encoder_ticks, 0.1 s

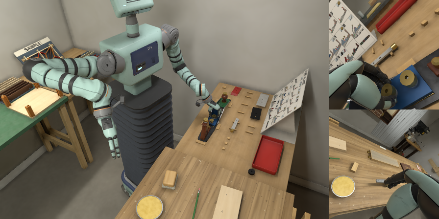R joints 30 114 -28 118 -122 73 -137, 397 -468 419, 0 1 -100, 87 -50 0, 81, tips 13 -10 103, 18 89 104, 3 90 105. L joints -9 25 -21 112 15 -84 80, 346 277 41, 0 0 -100, -89 -45 0, 19, tips 13 -22 104, 20 -54 105, 5 -55 104. Torso joints 432. Base. Camera 971 -768 1081, -55 54 -63, 72 69 -5
2390,3341,1733,3388,664,2883,494,81,13,-10,103,18,89,104,3,90,105,1950,2337,1806,3320,2216,1089,2964,19,13,-22,104,20,-54,105,5,-55,104,432,0,0,2048

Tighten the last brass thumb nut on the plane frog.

2390,3338,1733,3387,662,2885,493,81,13,-10,103,18,89,104,3,90,105,1979,2521,1730,3321,2339,1308,2749,4,14,-37,100,19,-46,103,5,-49,103,432,0,0,2048
